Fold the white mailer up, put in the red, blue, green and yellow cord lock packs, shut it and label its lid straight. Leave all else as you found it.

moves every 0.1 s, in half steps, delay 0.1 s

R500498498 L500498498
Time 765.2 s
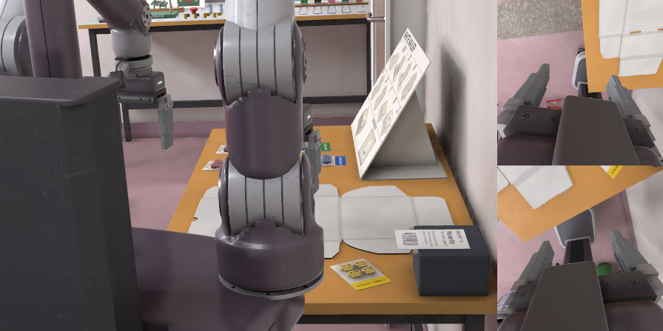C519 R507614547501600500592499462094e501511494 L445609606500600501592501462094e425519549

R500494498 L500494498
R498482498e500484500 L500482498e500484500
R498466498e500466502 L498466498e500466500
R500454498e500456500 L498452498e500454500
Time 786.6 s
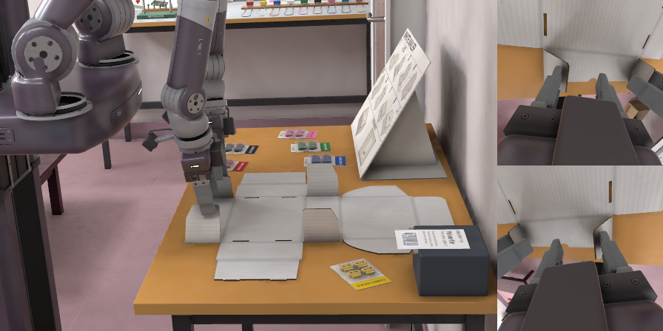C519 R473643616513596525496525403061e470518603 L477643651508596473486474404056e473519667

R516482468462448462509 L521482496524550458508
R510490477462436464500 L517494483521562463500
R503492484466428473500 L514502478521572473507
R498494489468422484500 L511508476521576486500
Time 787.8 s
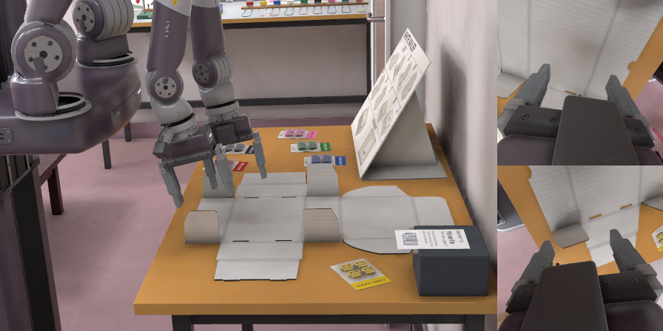C519 R471640605521598504597480487092e463514604 L489644639516598488402517505092e465521656

R490566498495500526500 L558534482513502519500
R496552501497502516500 L547540486509498516500
R496532501499500508500 L530544489506498511500
R496512499 L515538495503500505500
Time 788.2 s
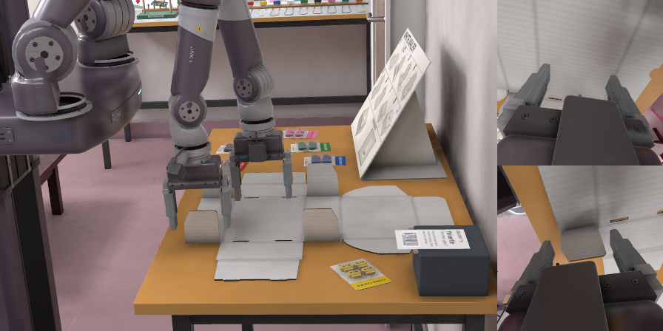C519 R468653604501600501600499490092e472526605 L501651635502600498401503511092e475531653

L504528499502500500500
R500498502 L500520502
L498514502
L500512500
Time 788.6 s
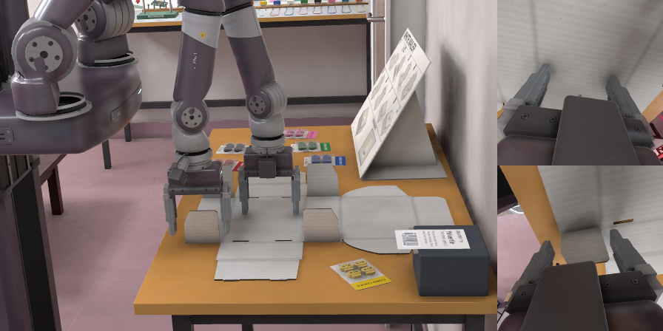C519 R468655604500600500600500491092e473528606 L503659635500600500401500511092e478539651

L500510500
L498510502
L498512502
hold
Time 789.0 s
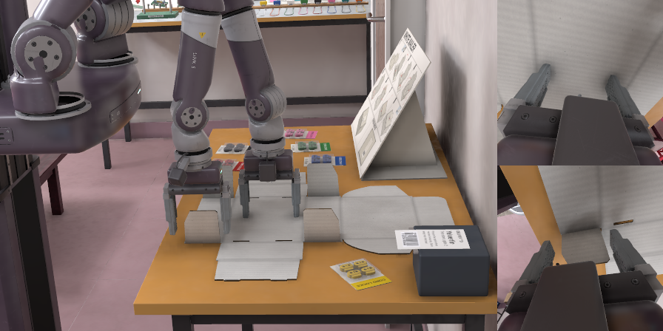C519 R468655605501600500600499491092e473528606 L503659635501600500401501510092e478540651

hold
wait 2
R502500500
hold
hold
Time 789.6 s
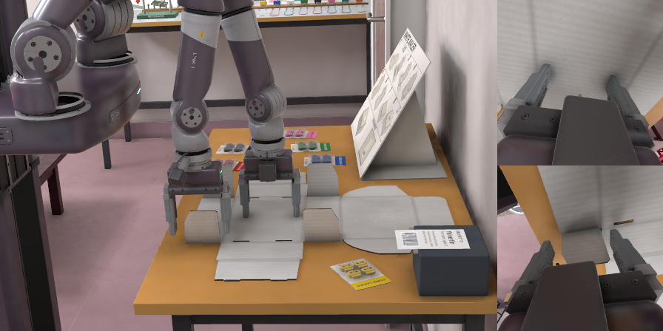C519 R468655605501600500600499491092e473528606 L503659635501600500401501510092e478540651

R500498500
hold
R500498500500500500487
R502500502
R503500505500500500478
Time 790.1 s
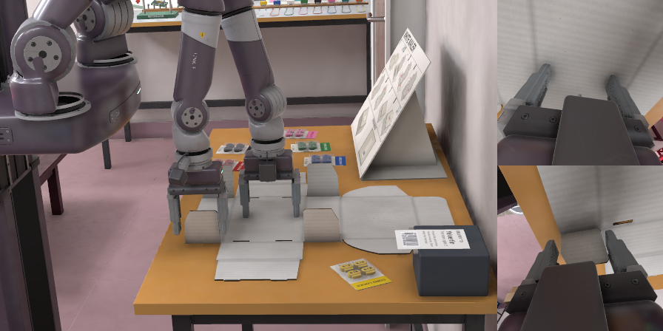C519 R468655605501600500600499491079e473528606 L503659635501600500401501510092e478540651

hold
hold
hold
hold
R500500502500500500500
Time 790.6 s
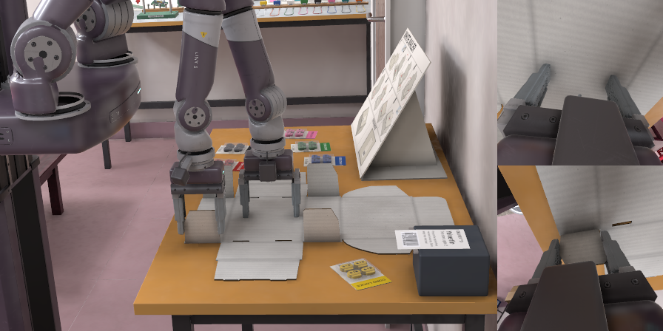C519 R469655605499600500600501491064e473528606 L503659635500600500401500510092e478540651

R502498502500500502500
R504496501498500510500
R506492501497500518500
R508492501496500524500
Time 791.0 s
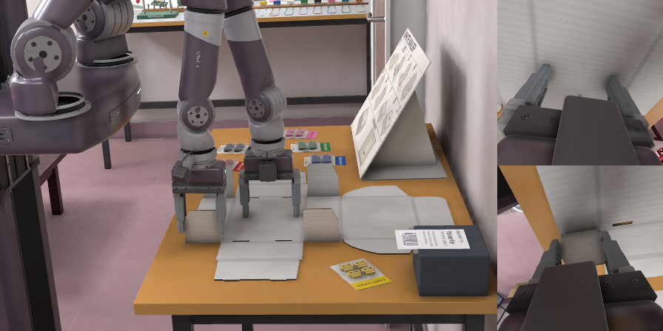C519 R469654605493600499599507490064e473527606 L503659635501600500401501510092e478540651

R508492499497500528500
R511492498500500531500
R510494500506500532500
R512494502512502533500
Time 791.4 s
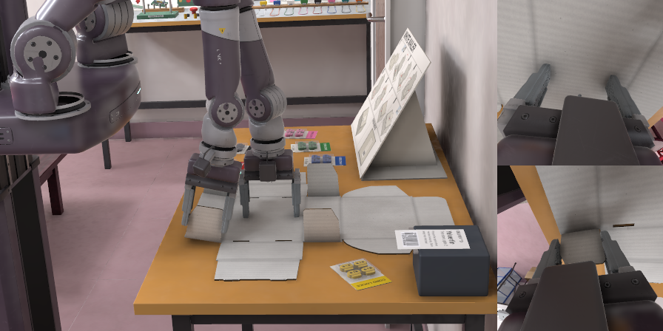C519 R471652605471596497595529490064e477529604 L503659635501600500401501510092e478540651

R512492502514504535500
R514494503512504537500
R514494501506502534510
R518494501503502517506
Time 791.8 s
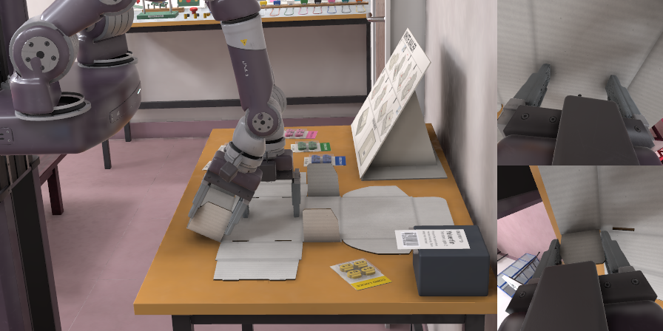C519 R473651604449586504585551492064e481535601 L503659635501600500401501511092e478540651

R522496500502502498507
R537494499499500484500
R548492495497500473511
R552488495493500462500
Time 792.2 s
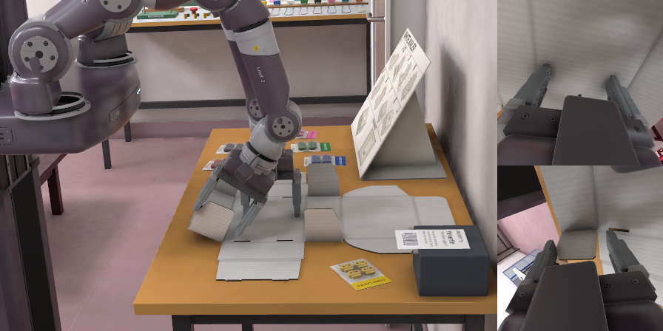C519 R478649604446584505584554492085e482535600 L503659635501600500401501510092e478540651

R554486496490498455495
R550484495491498451500
R548484495493500450493
R540488495497500453500
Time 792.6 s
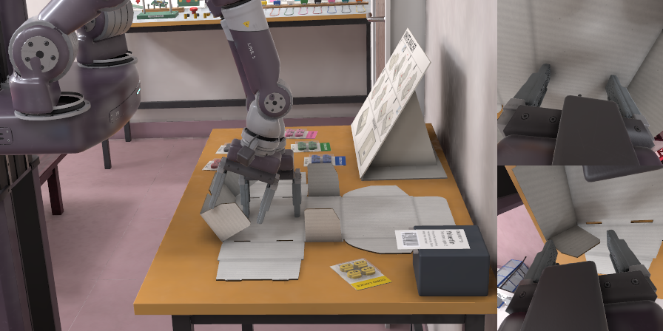C519 R486646603469595500595530490082e478527601 L503659635501600500401501510092e478540651

R531496496501500460494 L493506503500500500486
R521500496501500472500 L486470508
R513502498501500484500 L475428512500500500463
R493500503501500506500 L502498498500500500507
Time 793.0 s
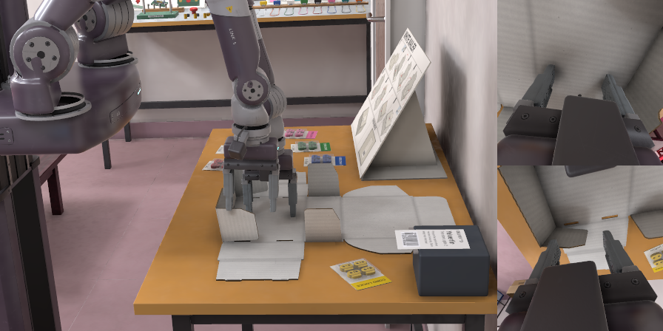C519 R493644602497600500599503490070e473520601 L503659635501600500401501510064e478540651

hold
L502498498
hold
hold
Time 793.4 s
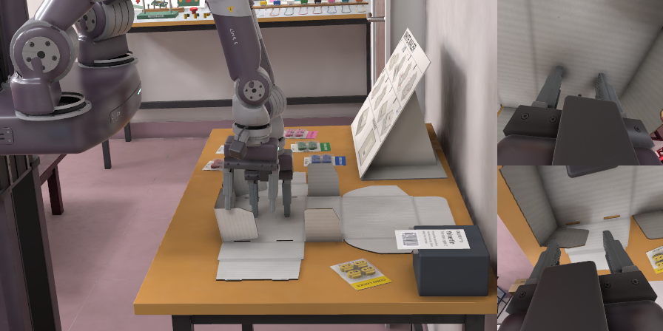C519 R492644603493600500599507490070e473520601 L504659635501600500401501510055e478540651

hold
hold
R504502499500498490500 L498498502500500500470
R511502498499498484500 L500496502
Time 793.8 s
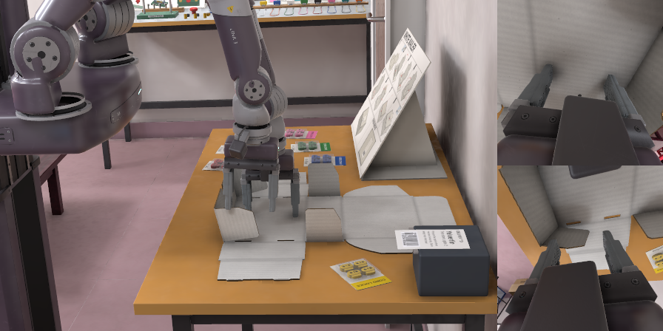C519 R492644603493600500599507490070e473520601 L504659635501600500401501510085e478540651

R511506498499498486500 L500490502
R510510500 L495476503500500502495
L482440511
R500508500 L464410518500500500493
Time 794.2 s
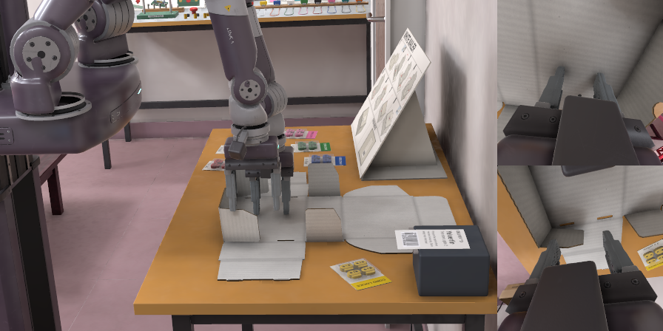C519 R495644602500600500600500491070e473520601 L503657635500600500401500510049e478538652

L443410520
L427434519500500500494
L422476516
L429510511
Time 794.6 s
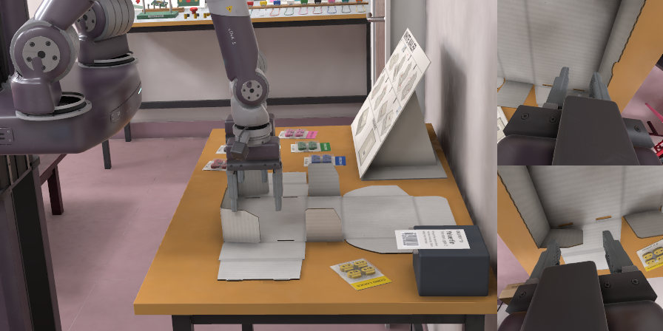C519 R495644602500600500600500492070e473520601 L492640639501600499401501510036e468520655

L454524506
L479524502500500502472
L496520501
L502514502500500500493
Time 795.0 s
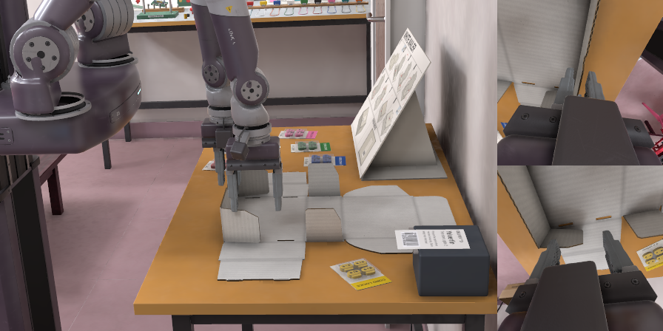C519 R495644602500600500600500491070e473520601 L482645640500600499401500510007e466522653

L502508500
L500508500
R496500499 L500512500
R502492500500500498508 L500514500
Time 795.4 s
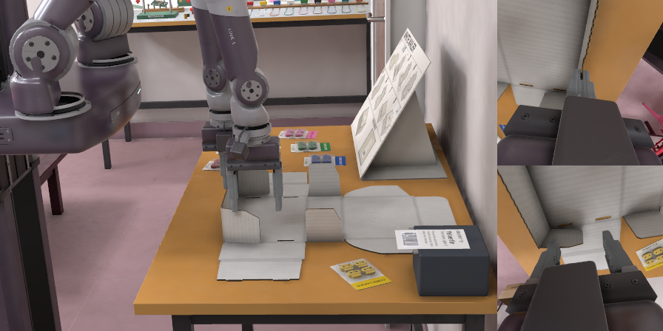C519 R495644602501600500600499491069e473520601 L483645640500600499401500510003e466522653

R533478498 L500518500
R572466495500500500510 L500522500
R599474492
R611492492500500500506
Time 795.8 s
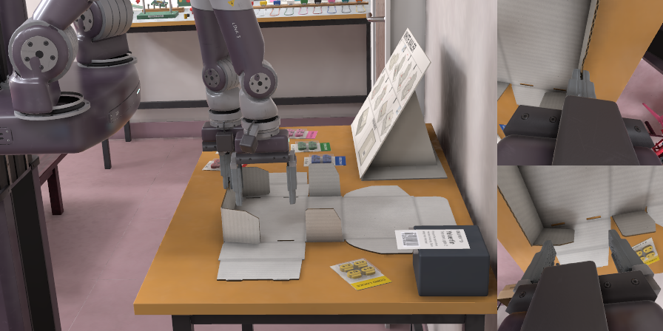C519 R505639602501600500600499491087e474520600 L483645640501600499401501510003e466522653

R601516492
R580538495
R550558495
R525568497
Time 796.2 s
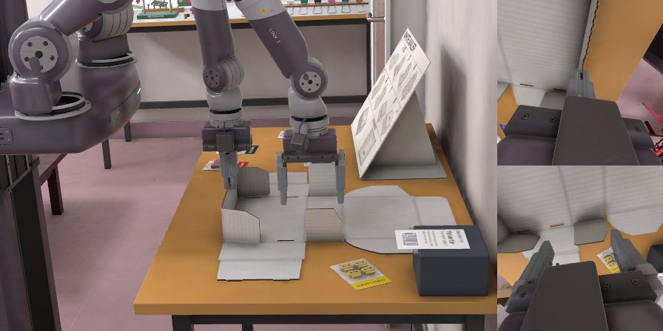C519 R524644600500600499600500491093e482533599 L483645640500600499401500510003e466522653

R508558499
R502540500
R500520500
hold
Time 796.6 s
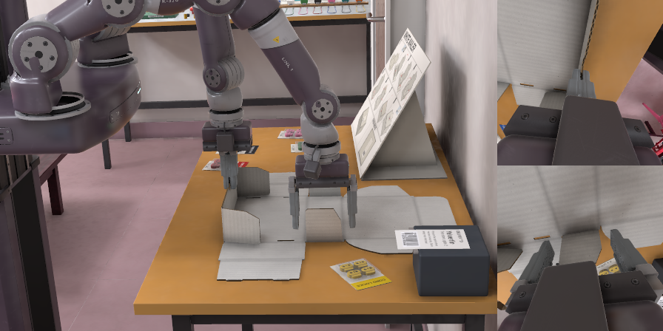C519 R526655600501600499600499491093e485541599 L483645640500600499401500510003e466522653

hold
hold
R500500498502502500486 L498518500
R499502496502502500463 L498516500
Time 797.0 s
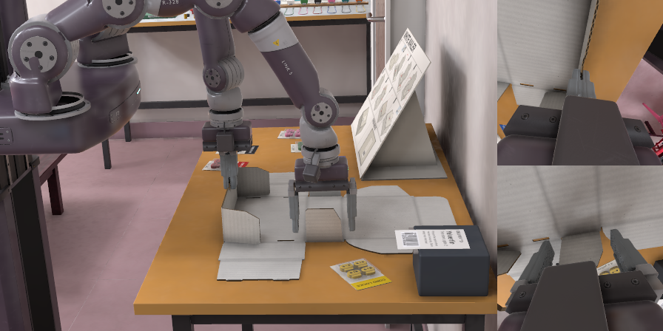C519 R526655600501600499600499491093e485541599 L483645640500600499401500510003e466522653

hold
hold
hold
hold
hold
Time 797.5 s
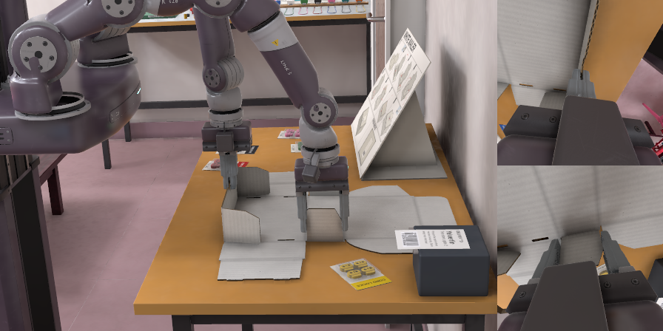C519 R526655599502600500600498490064e485541598 L483645640500600499401501510003e466522653

R496502497500500498500
R494500497500500490500
R492496499499500484500
R490494498498500475500
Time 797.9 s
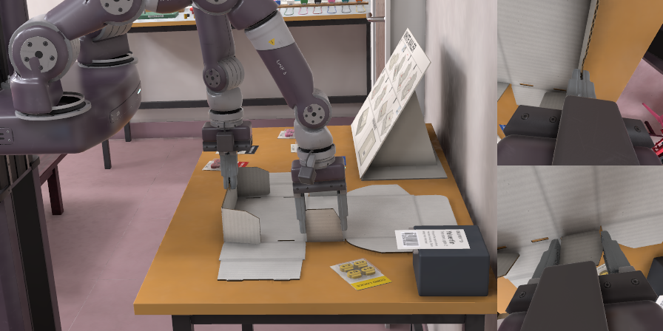C519 R526655599510599501599490490064e483538598 L483645640500600499401500510003e466522653

R490492498499500471500
R488492498501498472500 L498514500502500500500
R488494498502498470500
R488494498500498467500
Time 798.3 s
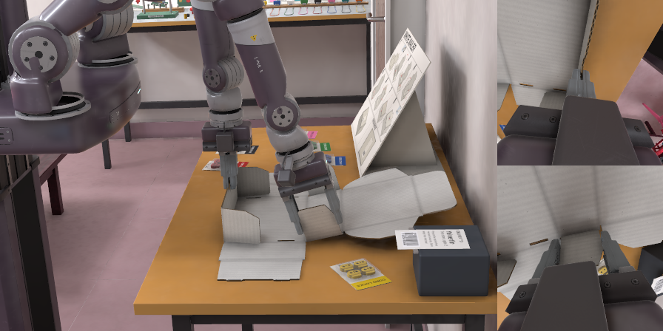C519 R524653599530595501595470491064e480534598 L483645640500600499401500510003e466522653

R486494497500498467500
R484494497498498465500
R484496499500498467510 L500514502
R478496500499498484509
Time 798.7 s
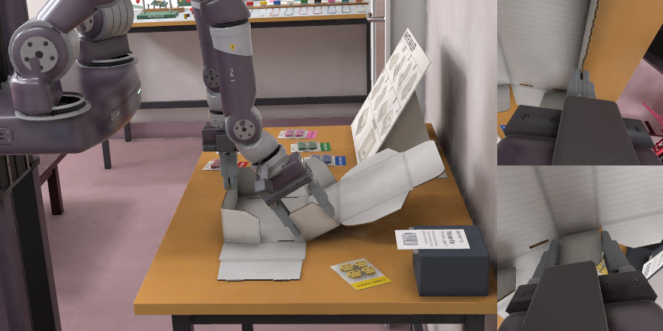C519 R521651599557582502582443491075e478535598 L483645640500600500401500511003e466522653

R471494503499498504506
R458494505500500520500 L498514502
R450492505500500535500
R448486507500502553500
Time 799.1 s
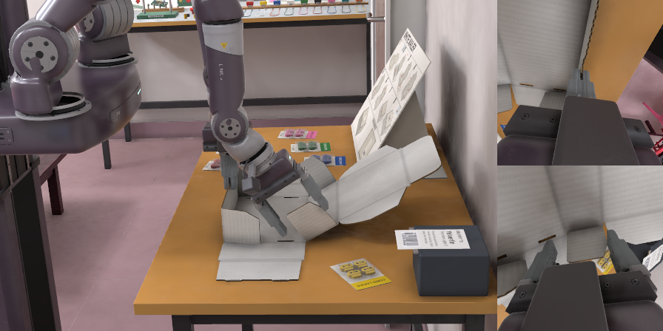C519 R515649600549587502587451492083e476530599 L483645640500600500401500511003e466522653

R446482506500502567494
R448480507497500569500
R448484507498500565488
R454496506498500546500
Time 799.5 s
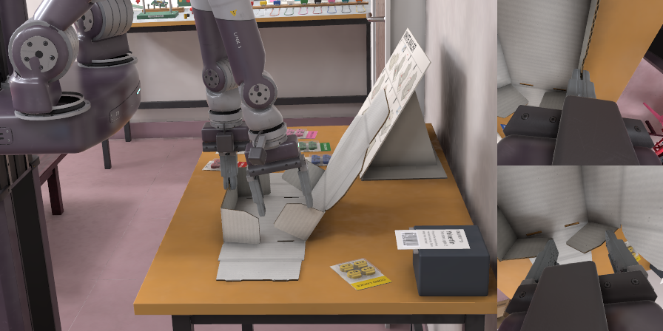C519 R506643601507600500599493491072e475522599 L483645640501600500401501511003e466522653

R465506504500500524500
R471510503
R475510502502500502500
R484510501500500498500
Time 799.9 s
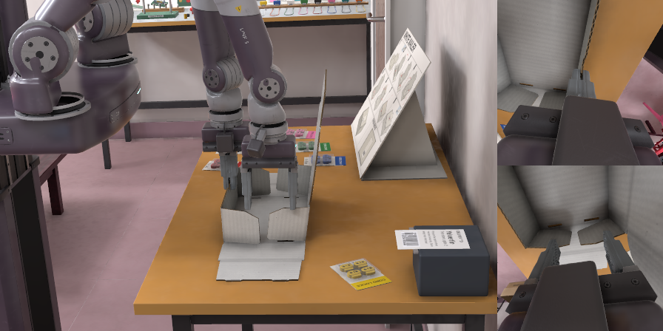C519 R501643601498600500600502491072e475522600 L483645640501600500401501511003e466522653

R488512500501500496500
R492512501
R494512501 L500512502500500502521
L498508502
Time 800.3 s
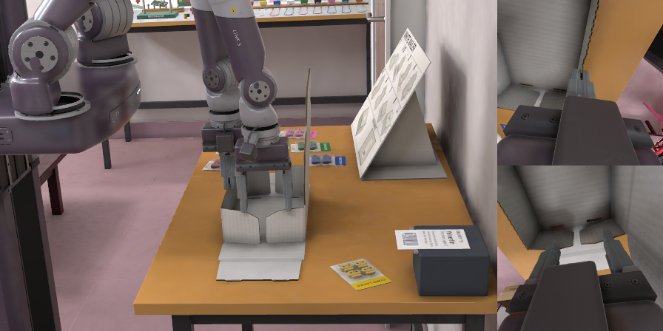C519 R500644601502600500600498491071e474522600 L483646640500600500401500511017e467523653

L500498500500498500511
L498484500
L498480502498500498500
L499476504489502484500
